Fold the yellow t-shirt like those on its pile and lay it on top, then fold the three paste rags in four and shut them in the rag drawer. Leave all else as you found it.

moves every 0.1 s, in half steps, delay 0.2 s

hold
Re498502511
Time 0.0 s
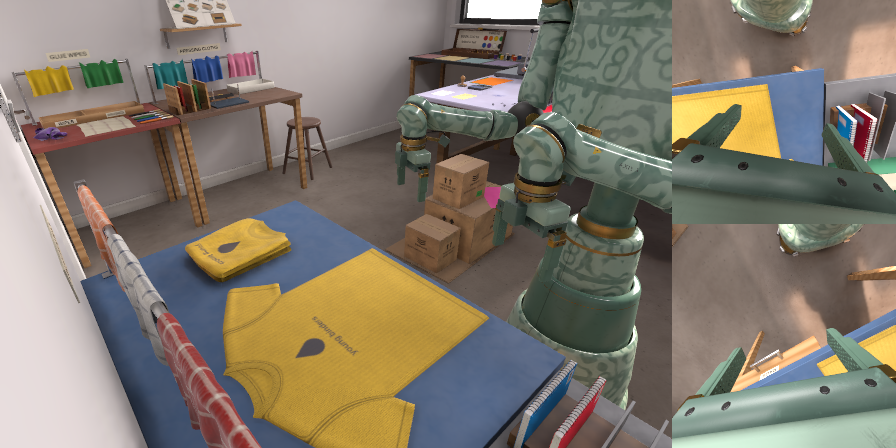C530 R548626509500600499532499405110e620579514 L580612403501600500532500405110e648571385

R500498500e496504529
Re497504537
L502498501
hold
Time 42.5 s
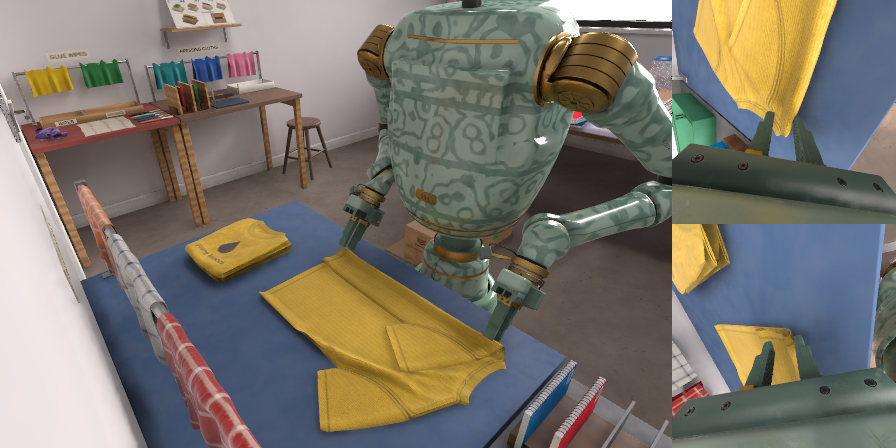C530 R504647480456582464564557552029e541596570 L572648396456582464564557552030e665585428

R497488497521500476500e469534457 L497490497519500475500
R492492493521502476503e458538450 L494492495519500475500
R491494492519502475500 L490494494521500476500
R488494489519500475500 L487494491521500476503
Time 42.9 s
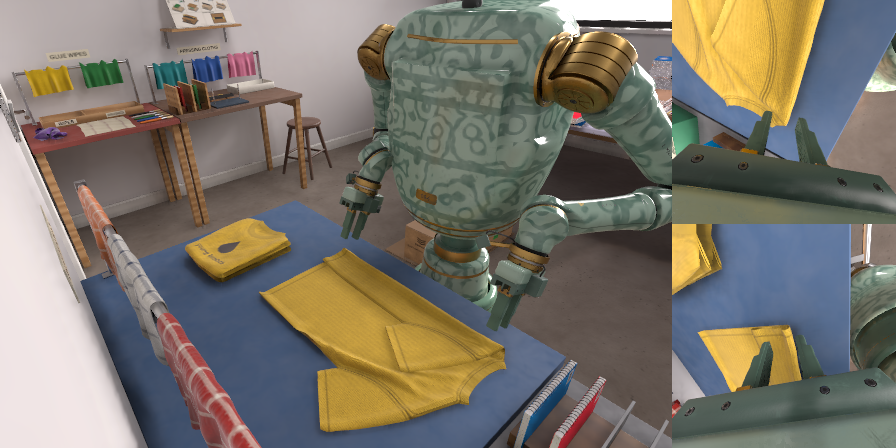C530 R505644480471593477572537558035e535602563 L572645396472593477572536559033e659592422

R485494487517500478500 L484492488516500479500e428554498
R483494486513500482500 L479492487513500482500e420554518
R479492482508500488500 L469492487511500488500e412552525
R473492476505502491500 L459492483507500492500e408546521
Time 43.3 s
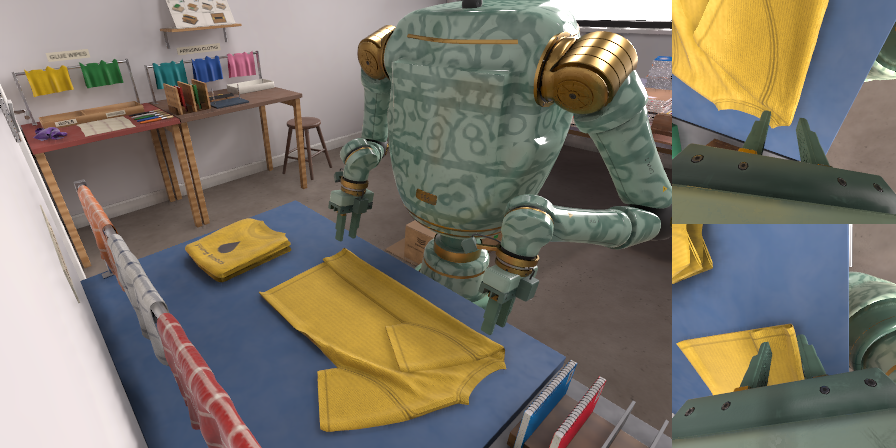C530 R502643478487598489576517562035e522608552 L569644394487599489576517563036e643604422

R468494472505502494500 L447492478505500494500e404538507
R465494470505500494500 L440492474505500494500
R462494467505500494500 L436492473504500493500e396522492
R461494466504500493500 L431492472504500493500e382518511
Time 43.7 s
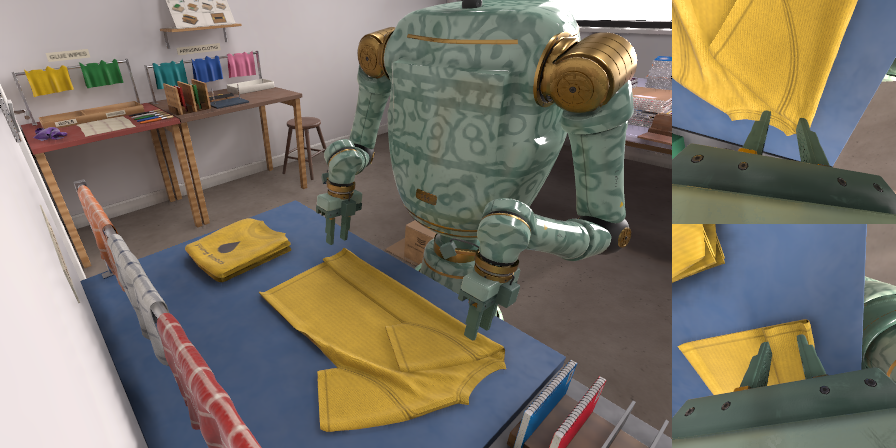C530 R495642472492599494577510562035e511609543 L558642389492600494577510563036e622612423

R459494465504500493500 L430494471504500495500e372508522
R459494465505500494500 L430494471504500495500e377498520
R461496466504500495500 L431494472504500493500e392488502
R461496466502500494500 L434496472502500494500e416482480
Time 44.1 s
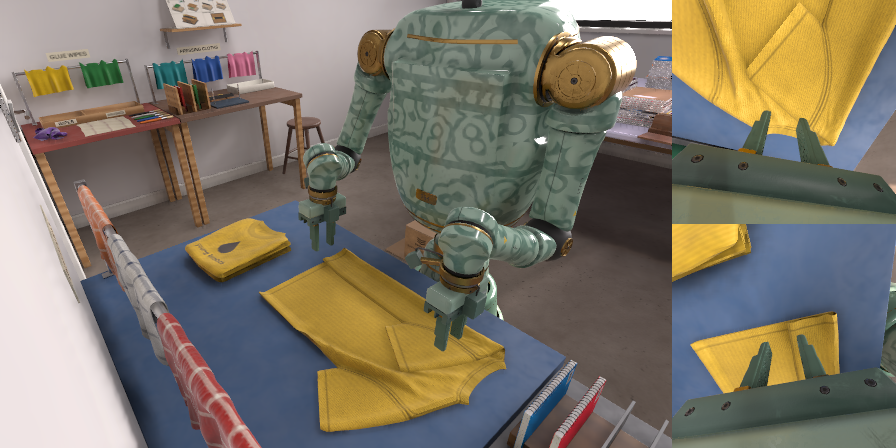C530 R486641464497600498578504563035e500608532 L542641383497600498577504563036e595614426

R464498468 L438498470503500497500e434482472
R464500471501500498500 L441500470e444482473
R464502471 L443502471e455482469
R465504470 L444504470
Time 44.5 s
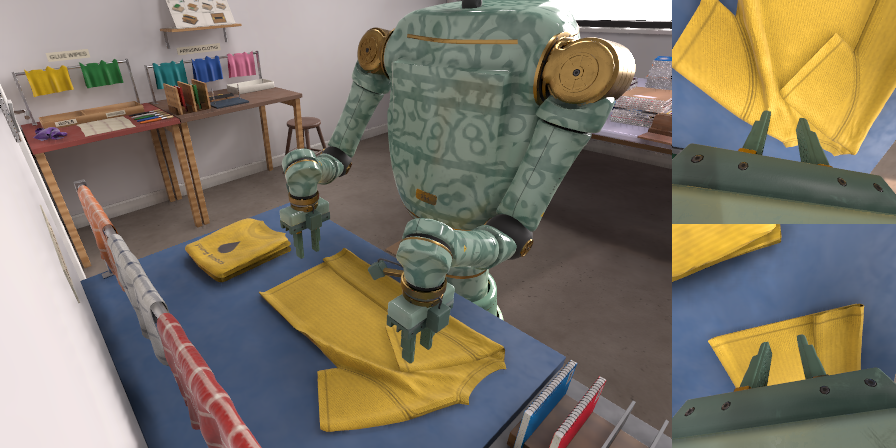C530 R477641457500600500578500563035e495607523 L528641376500600501578499563036e578610421

R464506471 L445506468
R464508471 L444508467
R465512473 L444512467
R465512473 L445514468
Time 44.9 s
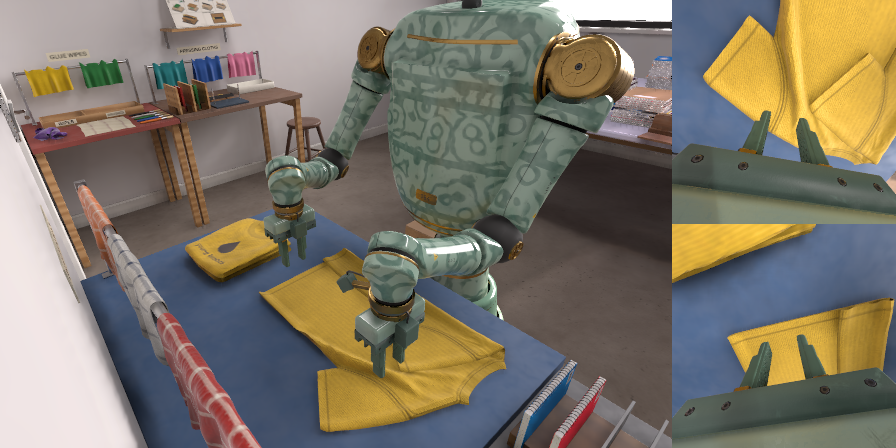C530 R469642450500600500578500563035e493606515 L515642370501600501578499563036e570605411

R465512473e508496457 L444514467e472464444
R465514473500500500500e511496454 L445516466e471458445
R465518473e511494451 L445518466e464452450
R467516474e511494454 L449518467
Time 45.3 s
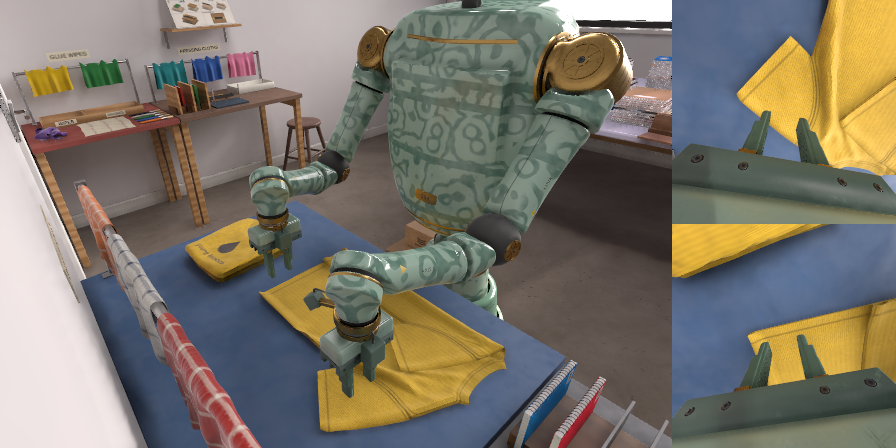C530 R461646443501600500578499563035e494605506 L502646363501600501578499563036e563596399

R480510483e509496471 L469510478
hold
hold
hold
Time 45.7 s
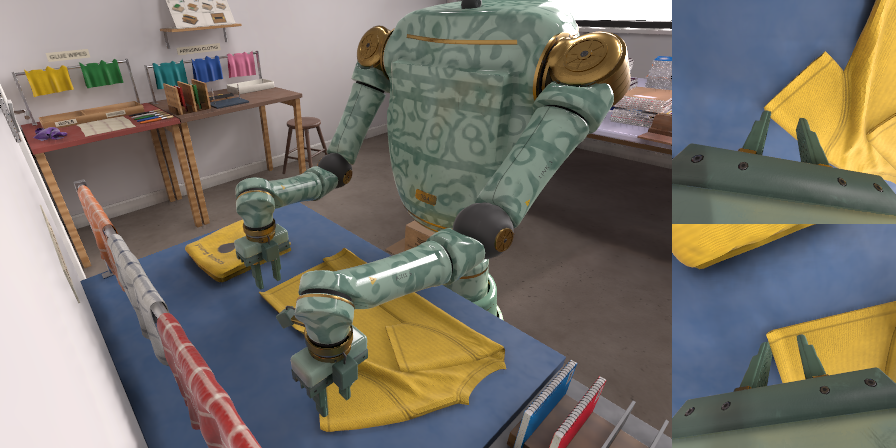C530 R456648439501600500578499563035e496603499 L495648359501600501578499563036e557589394

hold
hold
L503500500
hold
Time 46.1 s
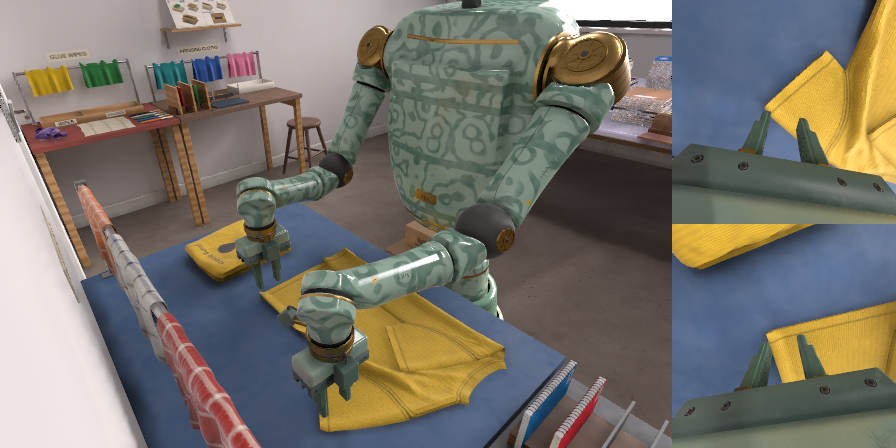C530 R456648440500600500578500563035e496604499 L495648359500600500578500563036e558589394

L501500498
hold
hold
hold
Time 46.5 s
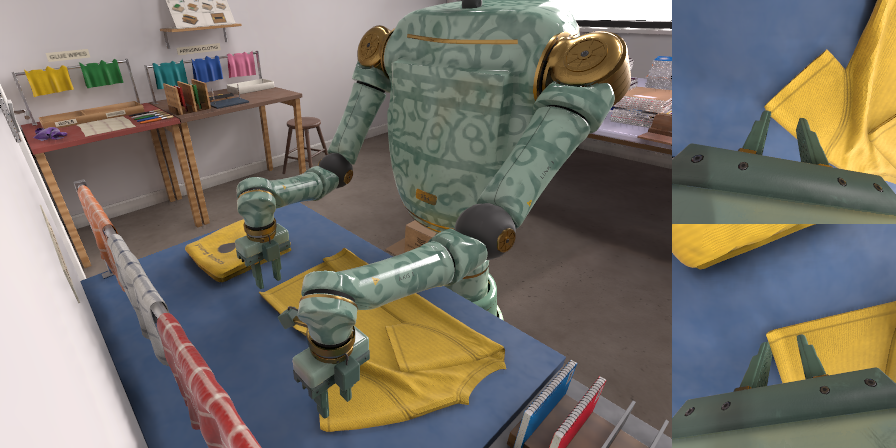C530 R456648440500600500578500563035e496604499 L495648358500600500578500563036e558589394

R500512500 L499512504
R500524497 L499526507
R500530497 L501532508
R500526497 L499528507
R501516498 L499516507
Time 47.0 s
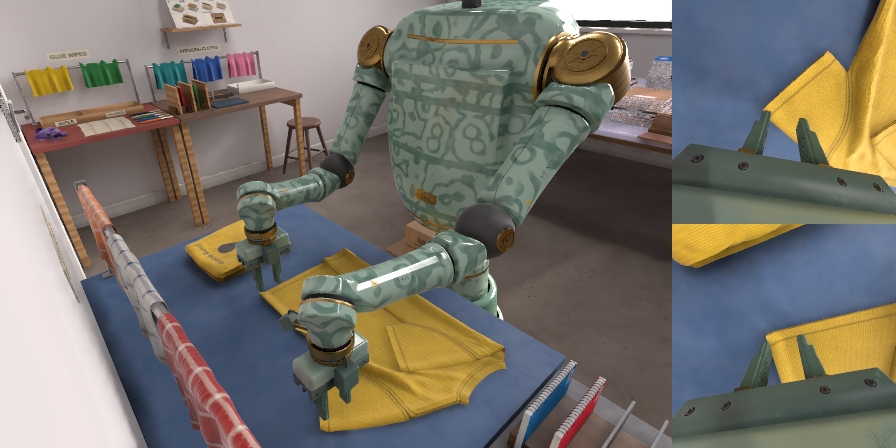C530 R456652439500600500578500563035e498604498 L495652359500600500578500563036e558589394

R500504500 L500504503
hold
hold
hold
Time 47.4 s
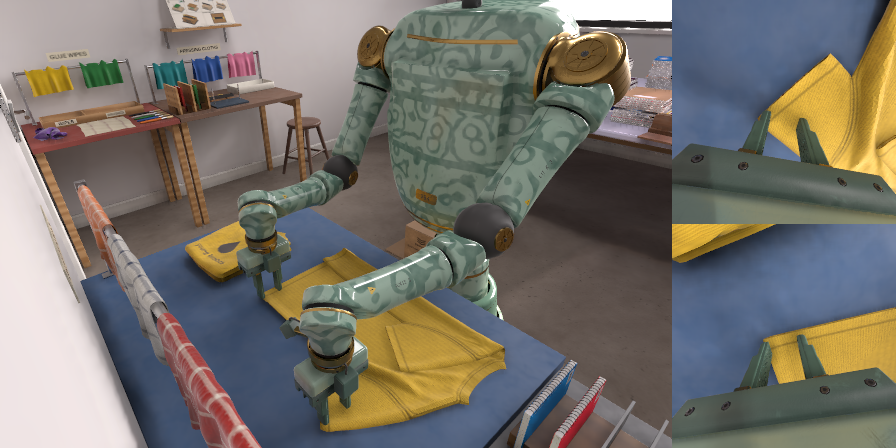C530 R456655439500600500578500563035e499604497 L495655360500600500578500563036e557589394

hold
L500498503
hold
L500498500
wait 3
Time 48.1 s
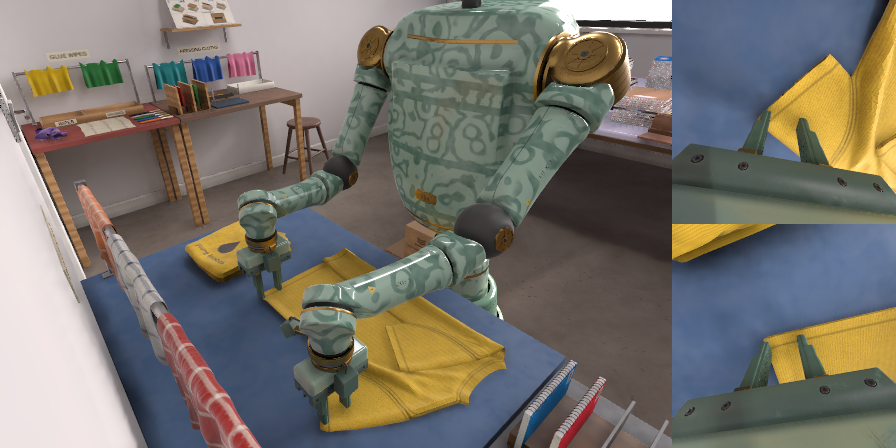C530 R456655439500600500578500563035e499604497 L495655360500600500578500563036e557589394

R500502500 L502502501
R500504500 L502504501
R502504501 L500506500
R502504501 L500504500
R500506500 L499504502
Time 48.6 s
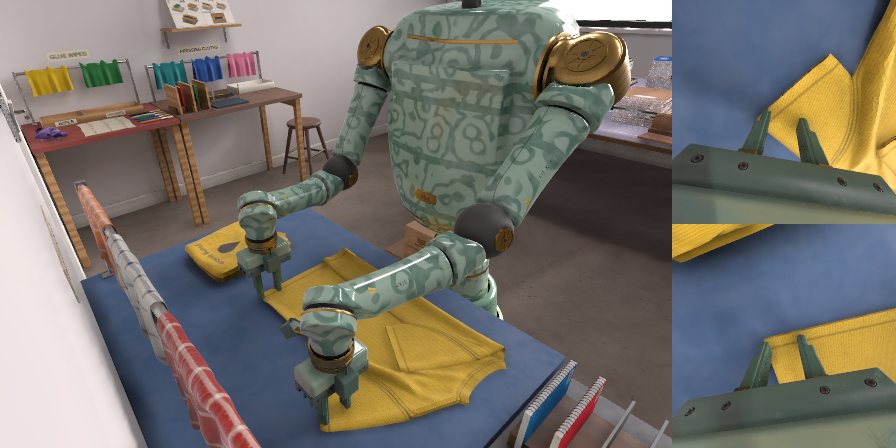C530 R456656439500600500578500563035e499604497 L495656360500600500578500563036e557589394

L500504500
R502502501 L500502500
hold
hold
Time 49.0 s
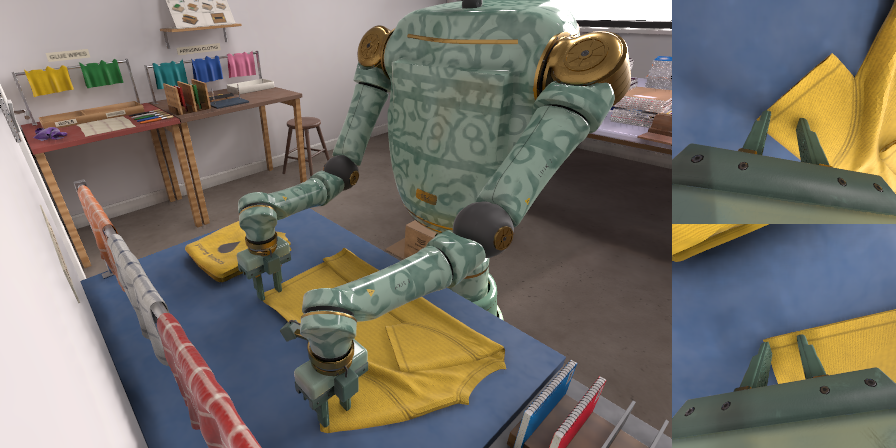C530 R456656439500600500578500563035e500604496 L495657360500600500578500563036e557589394

R502504501500498500492 L502502501500500500491
R506504502 L505504504
R508504507500500500492 L508504507500500500493
R509504508 L509504508
R508506507500500500492 L509506508500500500492
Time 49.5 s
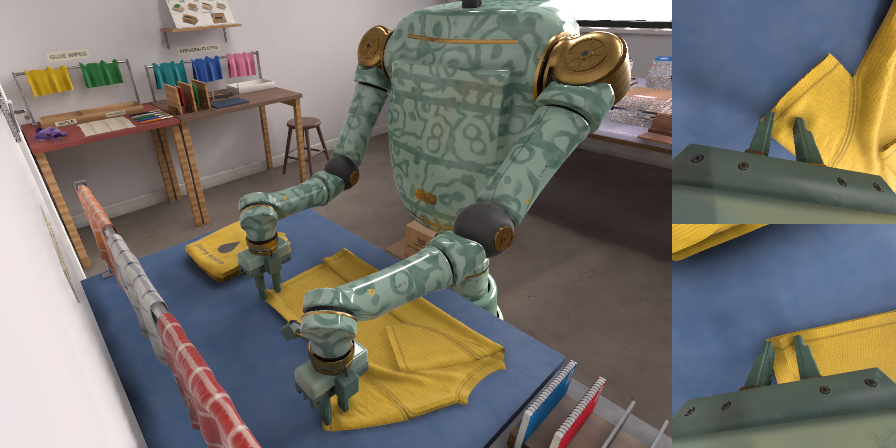C530 R457656439500600500577500563020e500605497 L495657361500600500578500563020e558590395

R509506508 L510506506
R509506508500500500494 L510506506500500497494
R509506508501500498494 L510506506500500497494
R508506507 L508506507
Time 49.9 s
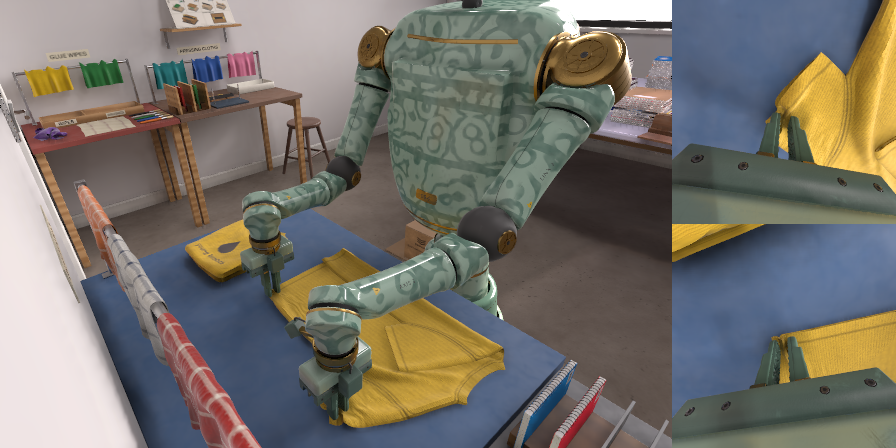C530 R458656440499600499578501563003e501606499 L497657362500600499578500563003e560592396

L506506505501500498495
hold
hold
hold
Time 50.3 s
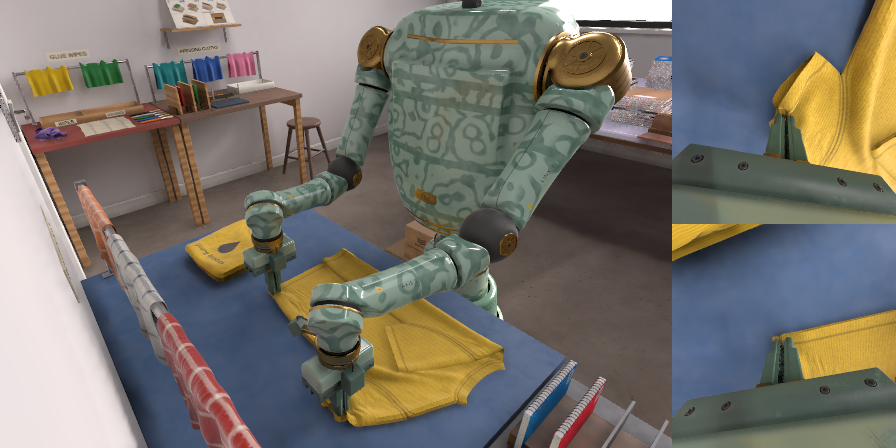C530 R459656441500600499578501563003e502606499 L497657363500600499578500563002e560593396

R505498504499500502500 L506490502499500502500
R503490505496500505500 L507472504498500506500
R503484505498500506500 L509462505498500506500
R505484504498502506500 L510462506496500505500
R503486503496502505500 L510464506496498505500
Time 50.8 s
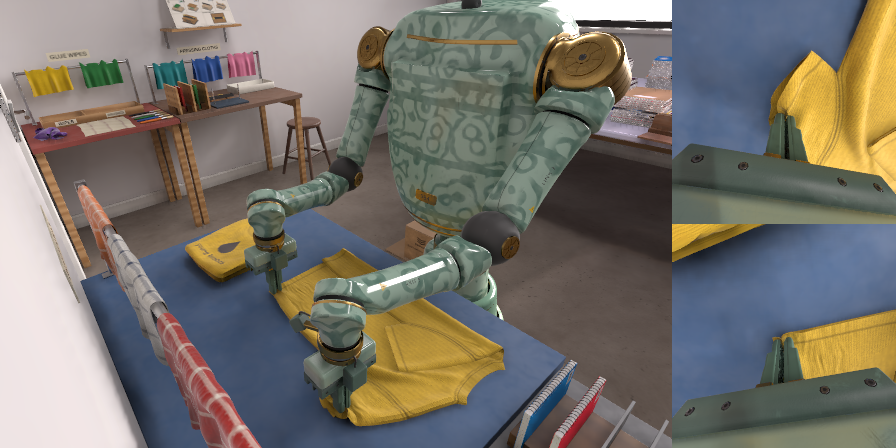C530 R459655441497600498578503563003e503607501 L498653363497600498578503563002e564596399

R503486503495500506500 L512464508496500505500
R505486504495500506500 L513466509496500505500
R506486505495500506500 L515468513495500506500
R506486505495500506500 L518470516495500506500
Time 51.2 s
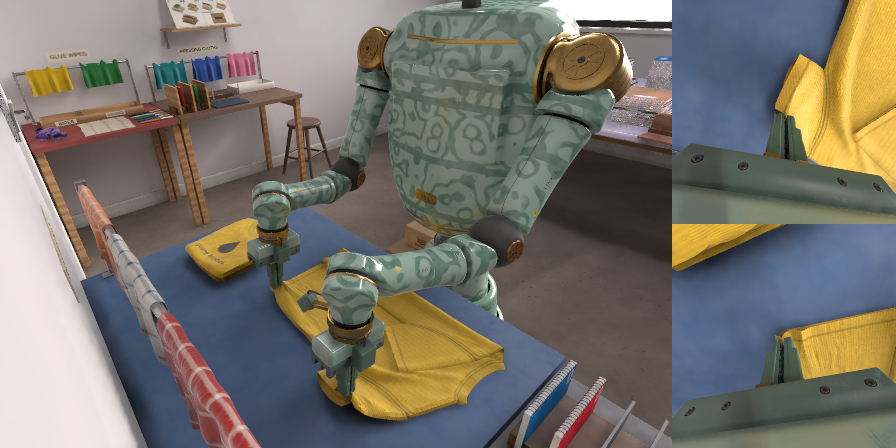C530 R460652442493600495578509562003e505609504 L500645365493600495577509563002e567600403

R508488507496500505500 L522470517496500505500
R508490507498500506500 L521474518496500505500e518516521
R508490507496500507500 L521478518496500505500
R509492508495500506500 L524478518496500505500
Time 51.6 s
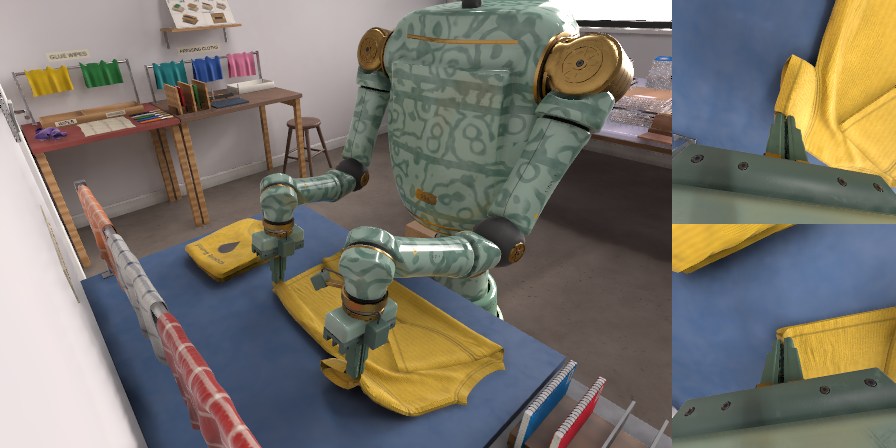C530 R462649443488599491577515562003e508610507 L505637369487599491577516562002e571604409

R509492508496500505500 L524478521496500505500
R509492508496500505500 L524480521495500503500
R509492508495500506500 L527482521496500505500
R511492509495500506500e511504520 L528486522496500505500
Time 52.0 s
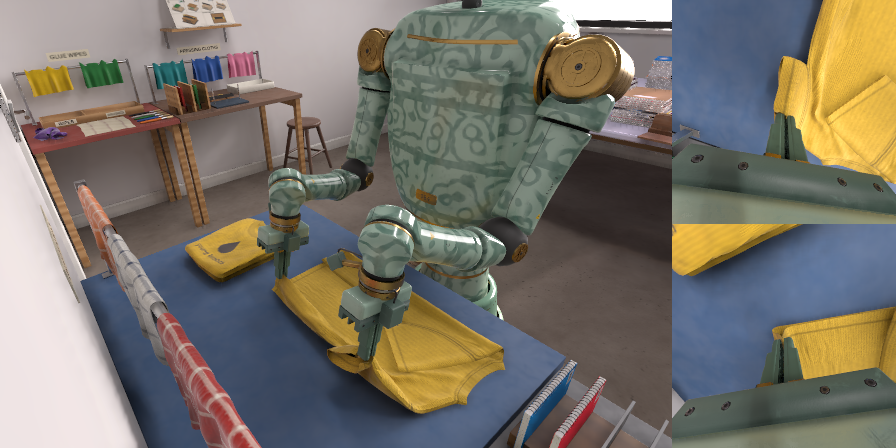C530 R463647445484598488576520561003e511611510 L510633372484598488576520562002e575608415

R512494508496500505500 L530488523496500505500
R512498508498498506500 L527492524496500505500
R509498508496500507500 L527498524496500505500e537514516
R509498508495500506500 L528500522495500506500
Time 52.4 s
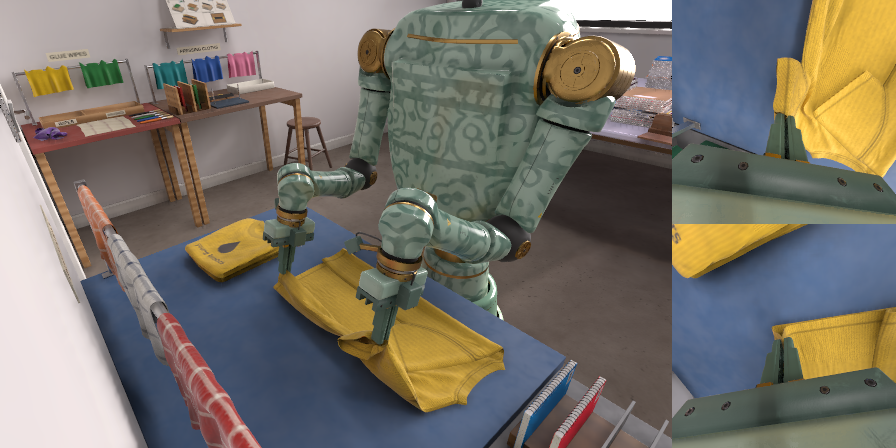C530 R466646447480597484575525561003e514613514 L516630377480597484575525561002e581610422

R512498508496500505500 L530500523495500506500
R512500508496500505500 L529500525496500505500
R511500509495500506500 L530500523496500505500
R511500509495500506500 L530502523496500505500
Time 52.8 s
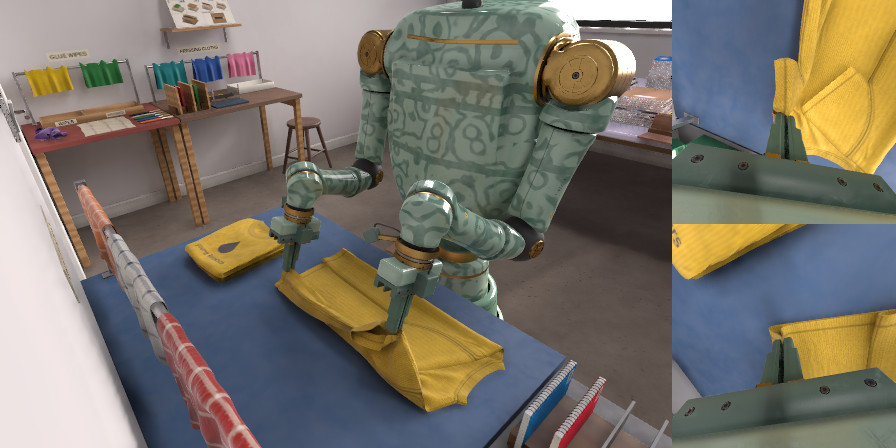C530 R468645448476595481574530560003e519614517 L522630383476595481574531560002e590613426

R511500509496500505500 L530502523496500505500e552504508
R511500509498500506500 L528504522495500506500
R509500508496500507500 L527508521496500507500
R510504506495500506500 L526512522498500506500
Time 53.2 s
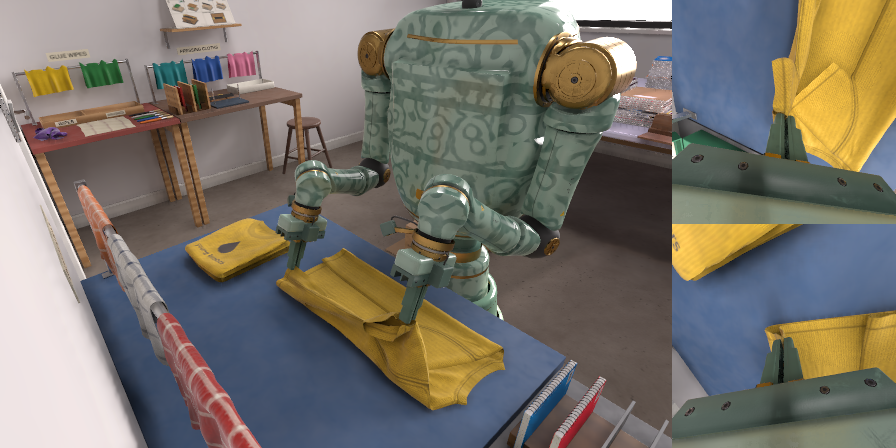C530 R470645450472593478573536558003e524614521 L529630388472593477573536559002e602614428

R509504508495500506500 L527514524496500505500
R509506508495500506500 L527518521495500506500
R512506508495500506500 L525522519495500506500e567490490
R510506506495500506500 L524524518495500506500e564488487
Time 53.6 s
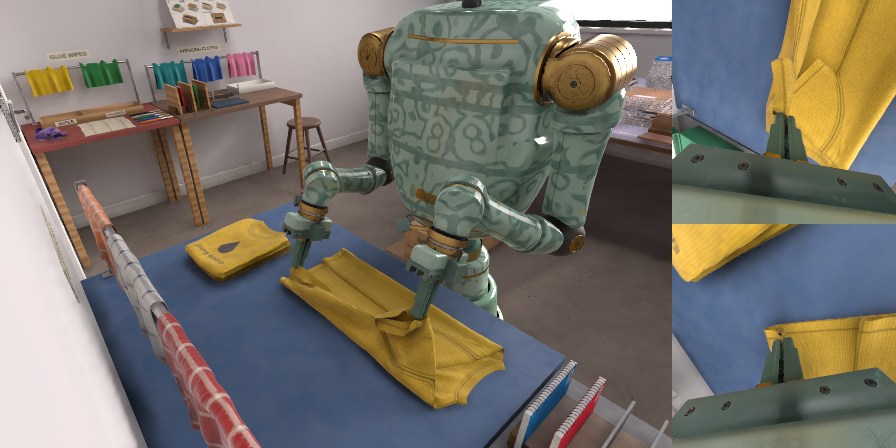C530 R472646452468591474571541557003e530614524 L535633393468591474571541558002e615613429

R508508507496500505500 L521524516495500506500
R508510507498500506500 L519526514496500507500
R506508505496500507500 L518528516496500507500
R506510505493500508500 L517530514495500506500
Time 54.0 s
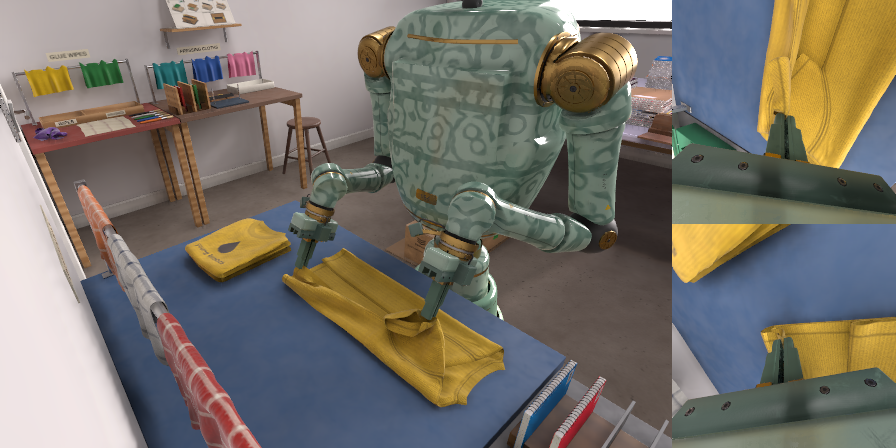C530 R474648453464589471569546556003e535614527 L540638397464589471569546556002e628610427

R506512505493500508500 L516532512495500506500
R505510504495500506500 L513532509495500506500
R503510503495500506500 L509534508495500506500
R502512501495498506500 L506536505493502508500e522490511
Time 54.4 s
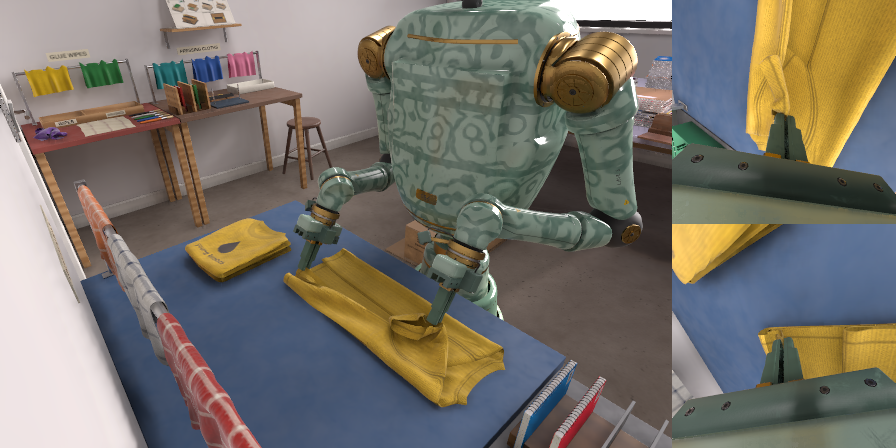C530 R476650454459585467567552553003e540613530 L543645399460586468566552554002e637607426

R503512503495498506500 L506534502495502506500
R502506501 L503520503498500506500
hold
R500500500 L500500500500500500500
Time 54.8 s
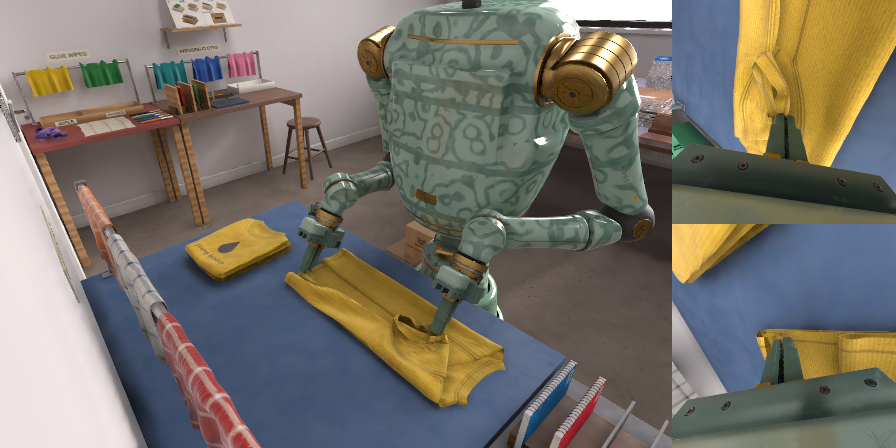C530 R476653455456582464564557552003e543612532 L545653401455582465564557552002e641605428

hold
hold
hold
hold
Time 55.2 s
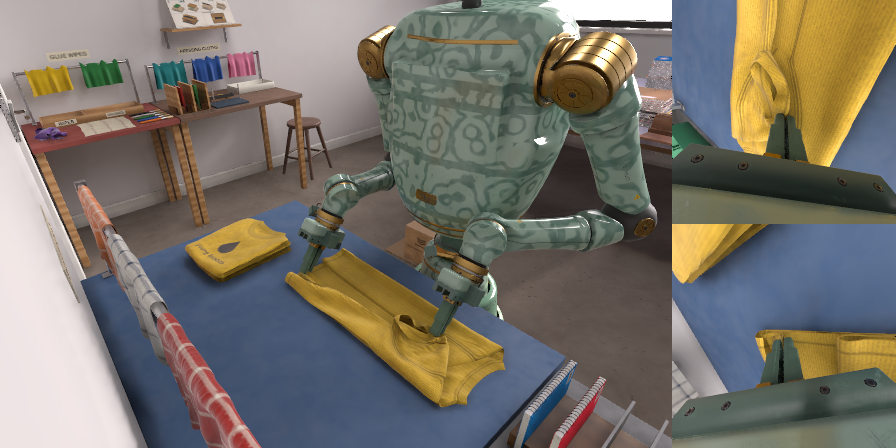C530 R476653455456582464564557552003e543612532 L545653401455582465564557552002e641605428

R506498505 L502498501
R511498509500502503500 L502496501
R513498509 L503496503498498499500
R513498509 L503496503
R508498507
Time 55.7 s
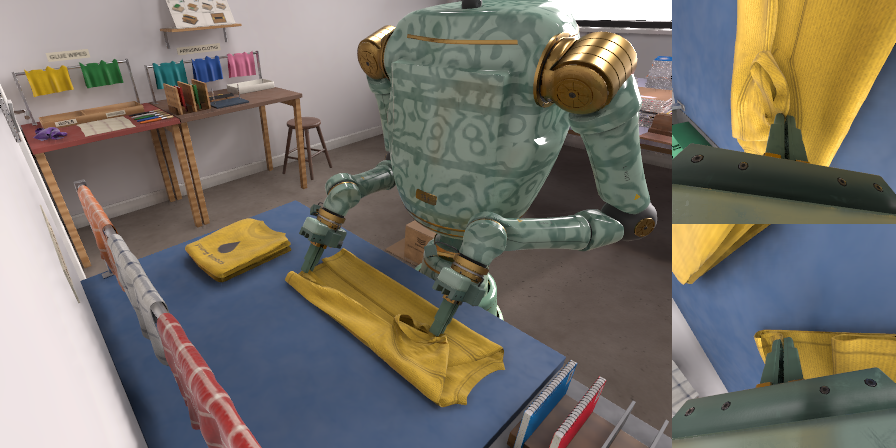C530 R477653456455582464564557551003e545612534 L545653401455582464564557552002e641605429

hold
L500500500499500502500
hold
hold
